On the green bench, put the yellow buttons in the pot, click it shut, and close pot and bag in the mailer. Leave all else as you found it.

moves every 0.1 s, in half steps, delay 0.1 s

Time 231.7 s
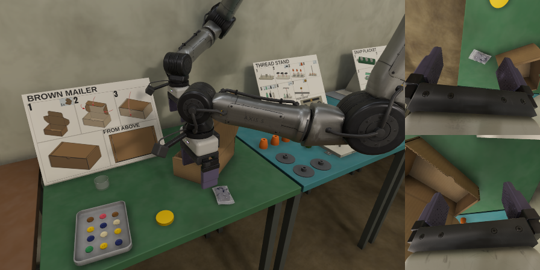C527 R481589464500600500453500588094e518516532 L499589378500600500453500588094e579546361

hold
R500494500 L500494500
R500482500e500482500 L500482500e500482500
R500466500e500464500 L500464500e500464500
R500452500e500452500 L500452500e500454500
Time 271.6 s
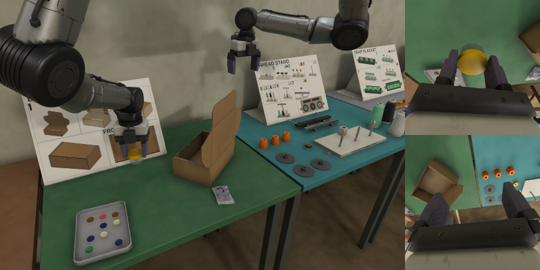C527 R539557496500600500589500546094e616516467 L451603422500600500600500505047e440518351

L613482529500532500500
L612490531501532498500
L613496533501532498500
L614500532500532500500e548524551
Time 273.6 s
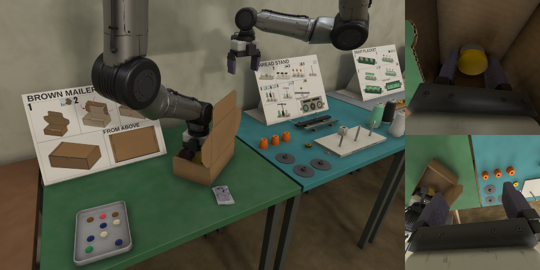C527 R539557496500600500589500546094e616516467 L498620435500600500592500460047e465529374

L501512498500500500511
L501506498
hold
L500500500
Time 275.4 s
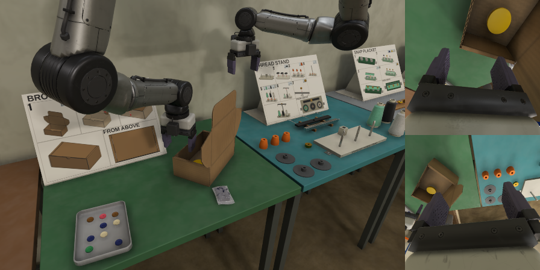C527 R539557496500600500589500546094e616516467 L481599426501600506595501470072e448522354

L449472411512478499500
L480482398512478499500
L514492393512480499500
L535500397512480499500
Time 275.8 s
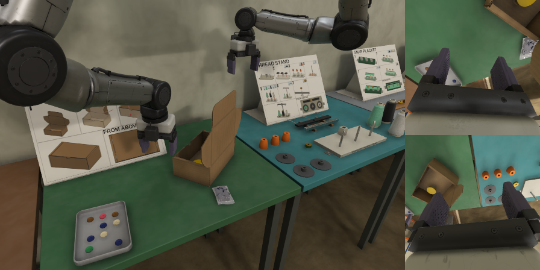C527 R539557496500600500589500546094e616516467 L470593408500599514599502485072e439511335

L559510407512480499500
L575516419512480499500
L591524445512480499500
L599532474512478499500
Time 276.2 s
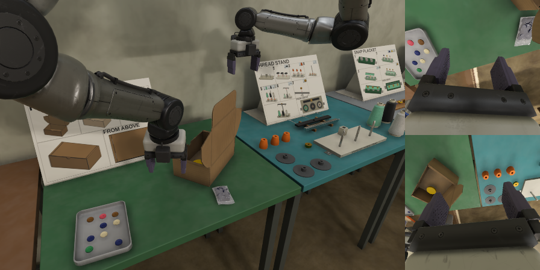C527 R539557496500600500589500546094e616516467 L481594388498598522600502500072e450504318

L604536508510480498500
L601538531509482500500e615534521
L595540547509482500500e610536536
L592542549509484500500e606534543
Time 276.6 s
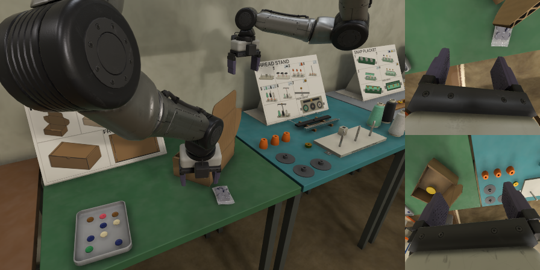C527 R539557496500600500589500546094e616516467 L502601388495596528599501514072e474508317

L574544545507488499500e585530548
L551546537504492500500
L520542526503494499500
L506534514
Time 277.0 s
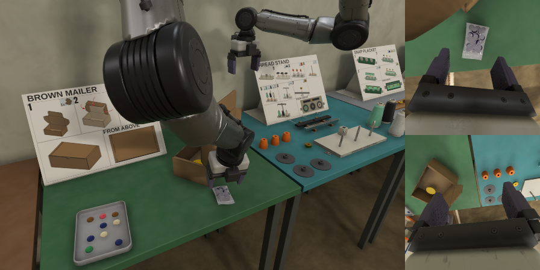C527 R539557496500600500589500546094e616516467 L517611397492594533597500523072e492515326

L497518505
hold
hold
hold
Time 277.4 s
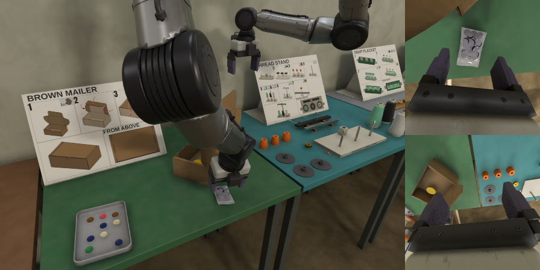C527 R539557496500600500589500546094e616516467 L518615399492594533597499525072e494517330

L495518509
L494536517500502500500
L493544523
L496540516
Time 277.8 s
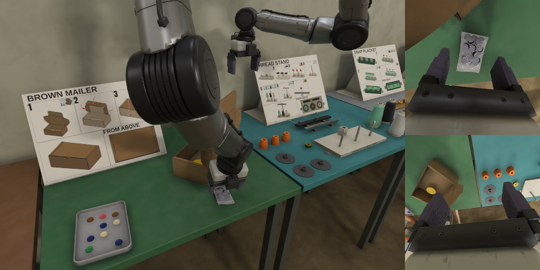C527 R539557496500600500589500546094e616516467 L517620402492594533597500524072e494518333

L497530510
L496520507
L497514505
L499512502
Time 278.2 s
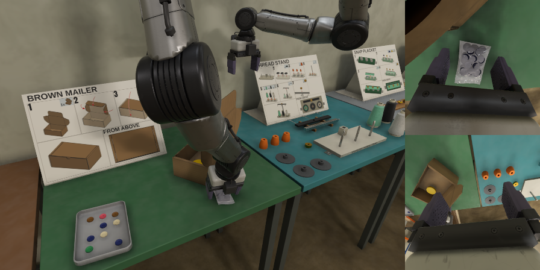C527 R539557496500600500589500546094e616516467 L516626404492594533597499524072e495521340

L502506501
hold
hold
L500500500499500502460
L500500500499500502460
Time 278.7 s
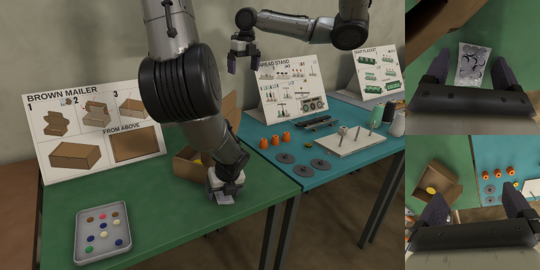C527 R539557496500600500589500546094e616516467 L516627404492594533597499524072e495522341

L500500500500500500460
hold
L500500500500500500460
L500500500500500500466
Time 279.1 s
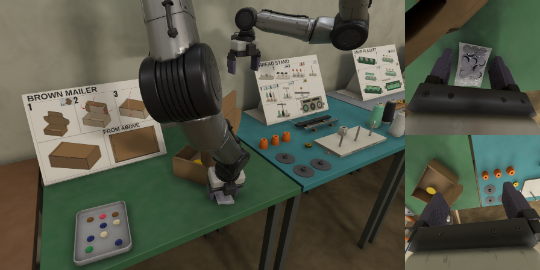C527 R539557496500600500589500546094e616516467 L516627404492594533597500524060e495522341

hold
hold
hold
hold
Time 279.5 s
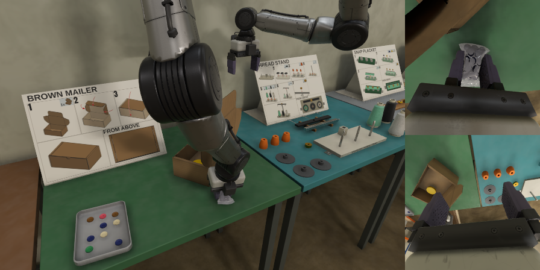C527 R539557496500600500589500546094e616516467 L516627404492594533597500524026e495522341

hold
hold
L497486487
L492472471
L484456452500502500500
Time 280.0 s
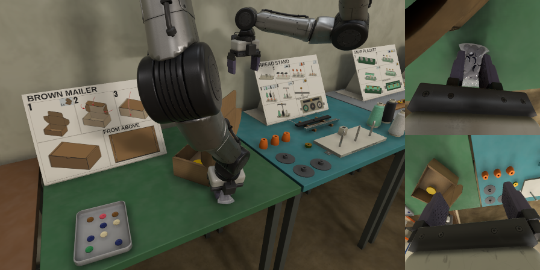C527 R539557496500600500589500546094e616516467 L516625403492594533597500524026e495521340

L473444443500506500500e452468426
L450440449500522500500e409468431
L424442463500538500500e369472449
L404450480500550500500e339474476
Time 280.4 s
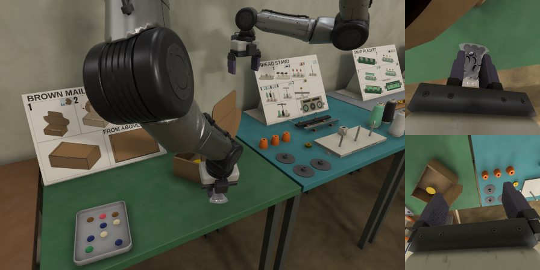C527 R539557495500600500589500546094e616516467 L508614392496594533599500514026e485515326

L398456493500558500500e321472503
L401460505503566499500e317468532
L411462520503572499500
L438466538500574500500
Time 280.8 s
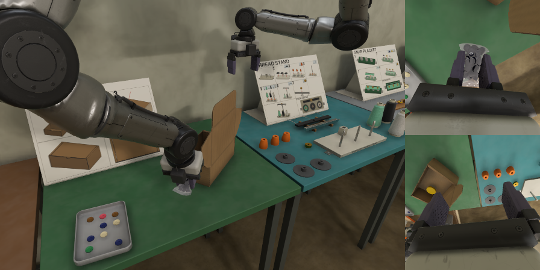C527 R539557496500600500589500546094e616516467 L489604391510594533596500471026e450509325

L470474559498574499500
L506482580500572500500
L532488595500570500500
L551492602500566500500
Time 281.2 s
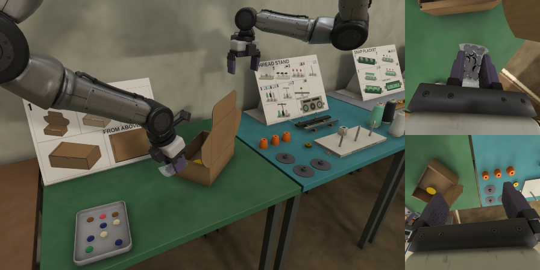C527 R539557496500600500589500546094e616516467 L484599403525594524569500427026e426507344

L554494604500564500500
L557496603500562500500
L558496602498562499500
L560494603498560499500
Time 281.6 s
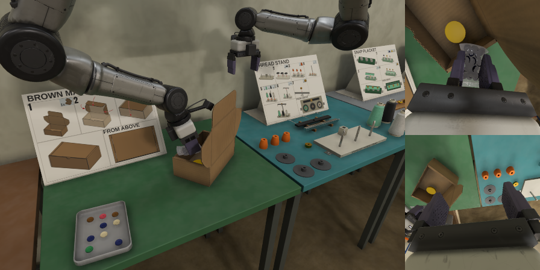C527 R539557496500600500589500546094e616516467 L496598424532594510529500404026e425513372

L558494602500560500500
L555496598500560500500
L552500592500556500500
L536506566501538498500
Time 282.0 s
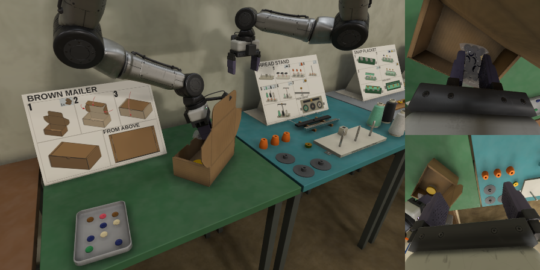C527 R539557496500600500589500546094e616516467 L507598445534594495486500401026e433514402

L519512532500520500500
L504512506
hold
hold
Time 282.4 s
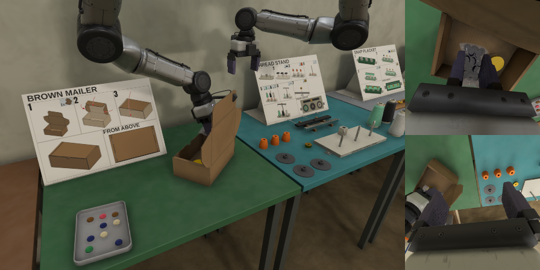C527 R539557496500600500589500546094e616516467 L511600452533594490473500404026e441514414

hold
hold
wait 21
L492510503
L482522504
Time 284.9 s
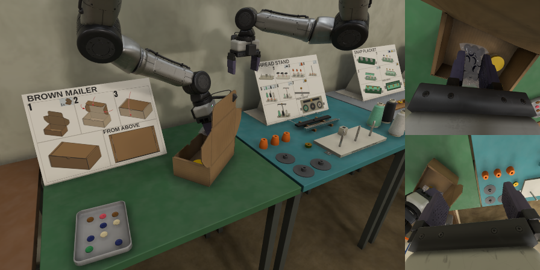C527 R539557496500600500589500546094e616516467 L511600452533594491473500404026e440514413

L472534506
L471544508
L484550505
L501550498
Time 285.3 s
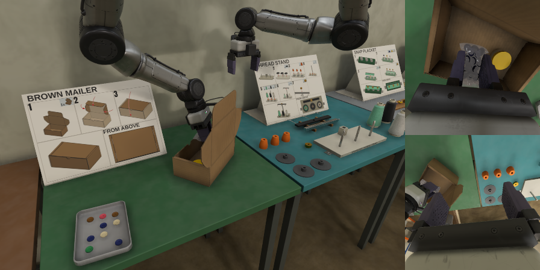C527 R539557496500600500589500546094e616516467 L505608453533594491473500404026e442515413

L512548495
L516546495
L517546497
L516546495
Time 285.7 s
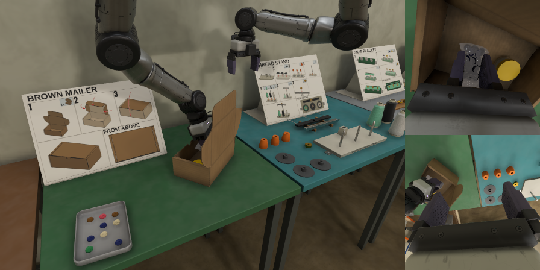C527 R539557496500600500589500546094e616516467 L508618453533594491473500404026e450518413

L513538496
L511528497
L505518498
L503512499500500500529
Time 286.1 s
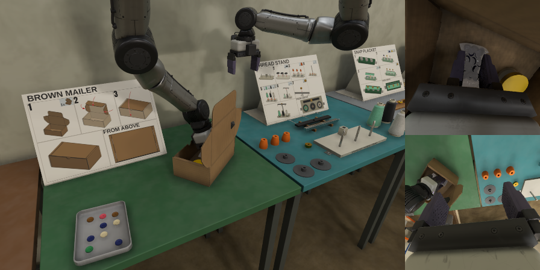C527 R539557496500600500589500546094e616516467 L511625452533594491473500404026e460521414

L502506501
hold
hold
hold
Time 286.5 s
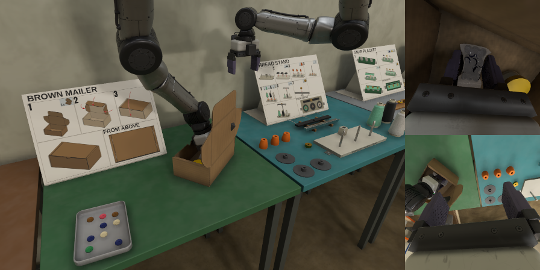C527 R539557496500600500589500546094e616516467 L511626452533594491473500404043e463521414

hold
hold
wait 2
R495496488500486500460 L500480500
R490492475500470500460 L500458500e447486502
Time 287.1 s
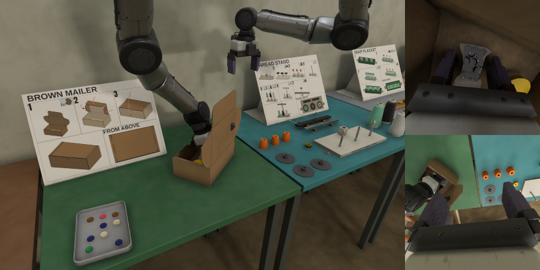C527 R539557496500600500589500546094e616516467 L511626452533594491473500404055e463521414

R483486458500450500460 L496432500
R482482448500438500500 L494418495502504501495
R480482443500432500460 L483416476512512504500
R479484440500430500460 L468428452522520509500
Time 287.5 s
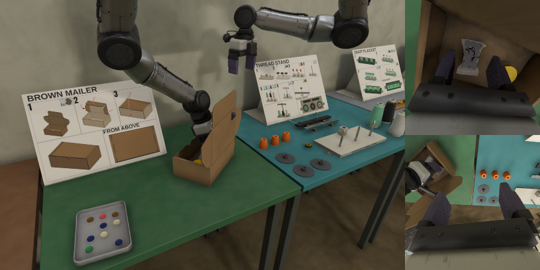C527 R536555488500600500569500572080e616515470 L510614452532594491472501404055e449517414

R477486439498430499500 L450450427535528516500
R479488440498430499500 L439470413543534517500
R479490440500430500500 L437480405545538518500
R479494440500430500500 L436482406546540519500
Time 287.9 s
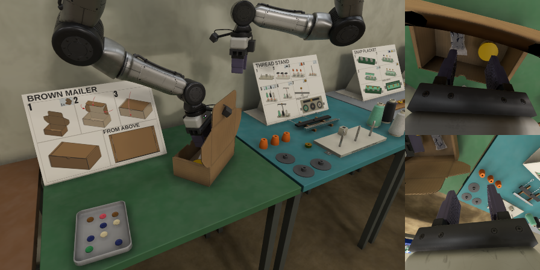C527 R532551475500600500525500597044e614514474 L501602439523597508454518413050e430513402

R479500440498430499500 L437482407548540520500
R478502442498430499500 L437480405548540520500
R479506440500430500500 L437480405547540522500
R478510442500430500500 L440480406547540522500
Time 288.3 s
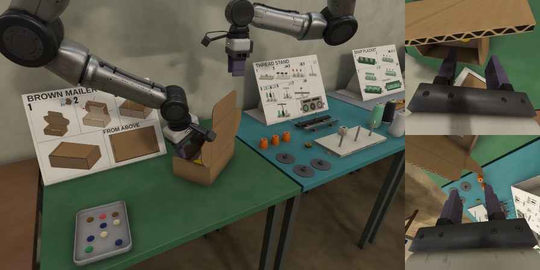C527 R528551463500600500475500597040e608514477 L488598419515593535429535439050e418508379

R478514442500432500500 L452480410550540521500
R480514443498434499500 L465478415550542521500e486468414
R480516443498434499500 L493480427552544522500e501484440
R480520447500436500500 L525482443553546523500e516504463
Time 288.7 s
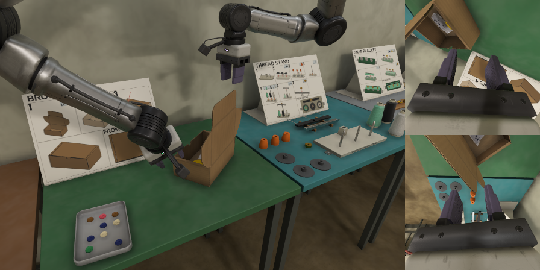C527 R524554450500600500431500573040e600515479 L478593400516578560410537475050e413501358

R488526462500454500500 L567484462555546524500e538530483
R495526479500476500500 L594488479554544521500
R500518496 L614492493553542520500
L619494500548540520500
